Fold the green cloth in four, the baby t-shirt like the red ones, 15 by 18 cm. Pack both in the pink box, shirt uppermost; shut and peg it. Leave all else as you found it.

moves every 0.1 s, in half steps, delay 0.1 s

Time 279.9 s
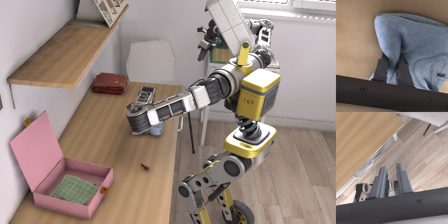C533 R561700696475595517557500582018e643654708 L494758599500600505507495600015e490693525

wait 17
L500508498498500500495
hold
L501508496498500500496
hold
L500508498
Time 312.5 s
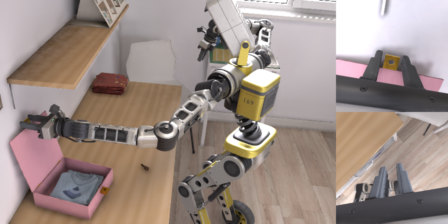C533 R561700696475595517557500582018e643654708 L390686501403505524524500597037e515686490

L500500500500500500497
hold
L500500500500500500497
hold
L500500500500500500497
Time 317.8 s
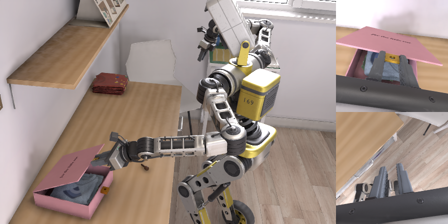C533 R561700696475595517557500582018e643654708 L454716485416550521524500597026e571677477

L517540496498500492500
L516540496498500490500
L516540496498500490500
L512540497498500492500
L512538497498500492500
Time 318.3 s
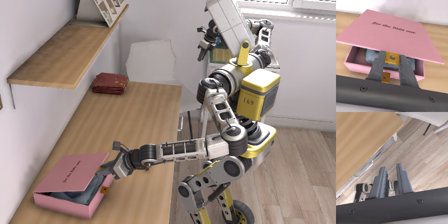C533 R561700696475595517557500582018e643654708 L458726484420556520524500597026e572677477

L508534498498500492500
L508532498498500492500
L506532499499500494500
L506530499499500494500
L504526499499500494500
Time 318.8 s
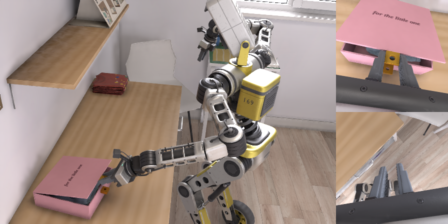C533 R561700696475595517557500582018e643654708 L461735484423561519524500597026e571678477

L502522500499500494500
L502520500
L502516500499500496500
L500514500
L500512500499500496500
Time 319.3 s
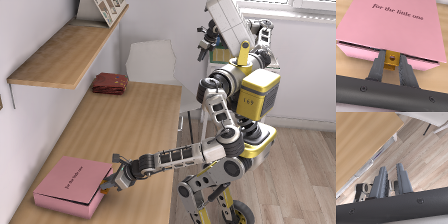C533 R561700696475595517557500582018e643654708 L461741483426564518524500597026e569679477

L500510500
L500508500
L500508500
L500506500500500498500
L500504500
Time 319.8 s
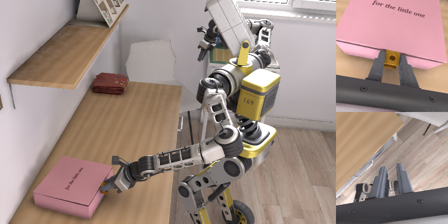C533 R561700696475595517557500582018e643654708 L461743483426565518524500597026e568679477

L500504500
hold
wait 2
L500502500
hold
L500504500
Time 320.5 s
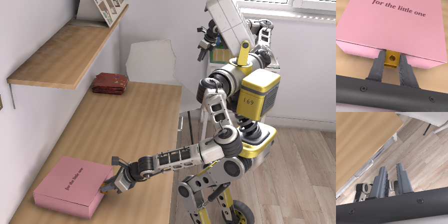C533 R561700696475595517557500582018e643654708 L461744483427566518524500597026e568679477

L500504500
hold
hold
L500502500500500500514
hold
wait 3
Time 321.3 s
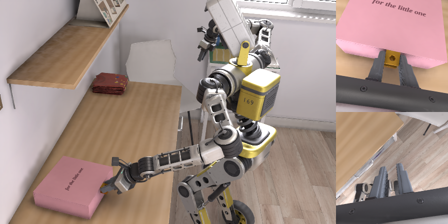C533 R561700696475595517557500582018e643654708 L461745483427566518524500597026e568679477

hold
hold
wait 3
L511490495500500498500
L523482494497502497500
L540478494497504497500
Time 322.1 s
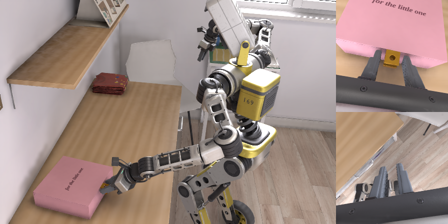C533 R561700696475595517557500582018e643654708 L462744483427566518524500597040e568679477

L550480502497508495500e541466506
L556488519496514491500e534460506
L553496540496520491500e518452506
L552502559498524490500e507440504
L552502574497524488500e497434505
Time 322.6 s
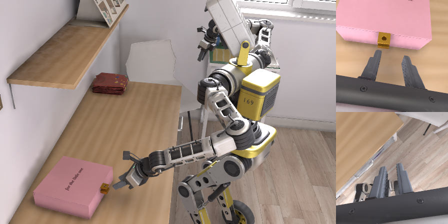C533 R561700696475595517557500582018e643654708 L475740487433571522534502594040e577670478

L548502576497524488500e493444506
L544502576497524488500e489458505
L540504568498526490500e493468504
L538506559496526491500e490476502
L536510553494526491500e486482501
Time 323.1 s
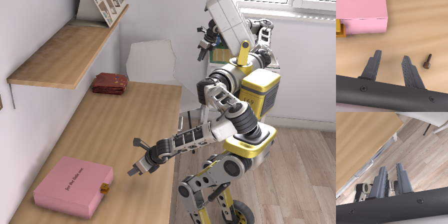C533 R561700696475595517557500582018e643654708 L488741506447578533554501584040e575655480

L535514549494526491500e482482501
L533520547494526491500
L530522544494524493500
L527524541494524493500
L525524535494522493500
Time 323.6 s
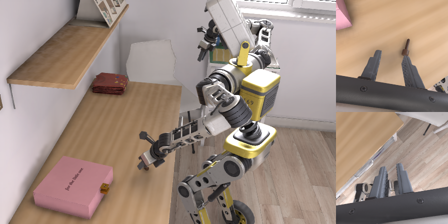C533 R561700696475595517557500582018e643654708 L497745519462584539572500569040e569651480

L517520527495516495500
L510514516497510497500
L504506509500506498500
L502502501
hold
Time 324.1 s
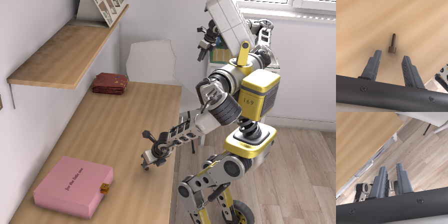C533 R561700696475595517557500582018e643654708 L501749525471587541581500559040e561649479

hold
L496504501498498499492
L495508503493498496500
L493514504488496493500e420460516
L494518510487496491500e407464524
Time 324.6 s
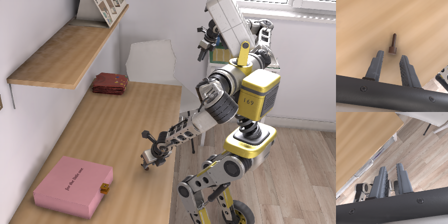C533 R561700696475595517557500582018e643654708 L500750525472588538581500559032e556647480

L496524516489496490500e418482519
L495526514492494492500e441502511
L492522508e468516502
L491520506498498499500e486524493
L495516503e494524493
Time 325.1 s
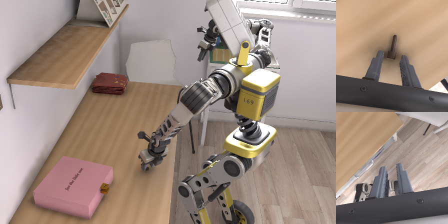C533 R561700696475595517557500582018e643654708 L499756528477593530578500562032e538644484

L497512503e502516491
Le501508496
hold
hold
hold
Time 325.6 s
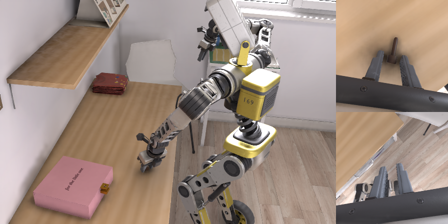C533 R561700696475595517557500582018e643654708 L498759529477593529578500562032e537648482

L500500498500500500495
hold
L500500500500500500495
hold
L500500500500500500495
hold
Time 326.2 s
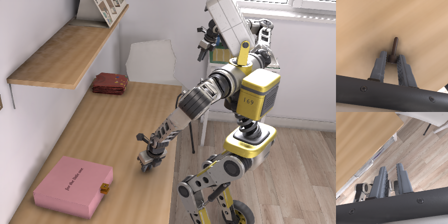C533 R561700696475595517557500582018e643654708 L498759529477593529578500562022e537648483

L500500500500500500495
hold
L500500500500500500495
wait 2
L500488500
L500472500
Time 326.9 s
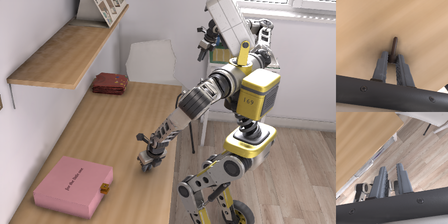C533 R561700696475595517557500582018e643654708 L498759529477593529578500562017e537648483

L502460500498502499500
L500454498493506498500
L494456493486510493500e480436544
L489462490479514489500e489458532
L482466488476518486500e496480516
